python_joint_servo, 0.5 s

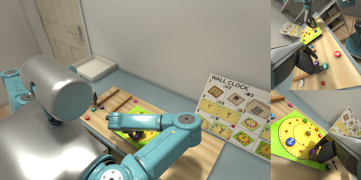R joints 101 16 -105 130 52 -103 130, 401 -51 57, -1 0 -100, 97 -26 0, 10, tips 15 29 124, 16 64 125, 6 45 63. L joints 79 85 -75 116 113 -58 -53, 409 314 81, 1 0 -100, -26 96 0, 19, tips 15 -23 124, 15 -71 126, 7 -43 74. Torso joints 227. Base. Camera -8 -421 801, 58 52 -62, 64 -77 -4
right.servo_j([1.757, 0.272, -1.836, 2.269, 0.904, -1.801, 2.271])
right.gripper.move(0.010)
right.move_thumb(0.015, 0.029, 0.124)
right.move_index(0.016, 0.064, 0.125)
right.move_middle(0.006, 0.045, 0.063)
left.servo_j([1.374, 1.482, -1.316, 2.031, 1.978, -1.014, -0.926])
left.gripper.move(0.019)
left.move_thumb(0.015, -0.023, 0.124)
left.move_index(0.015, -0.071, 0.126)
left.move_middle(0.007, -0.043, 0.074)
torso.move(0.227)
base.move(0.000, 0.000, 0.000)

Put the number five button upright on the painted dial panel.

right.servo_j([1.760, 0.269, -1.851, 2.264, 0.899, -1.790, 2.278])
right.gripper.move(0.000)
right.move_thumb(0.016, 0.042, 0.121)
right.move_index(0.017, 0.054, 0.122)
left.servo_j([1.352, 1.470, -1.328, 2.017, 1.969, -0.990, -0.943])
left.gripper.move(0.021)
left.move_thumb(0.015, -0.021, 0.124)
left.move_index(0.016, -0.071, 0.126)
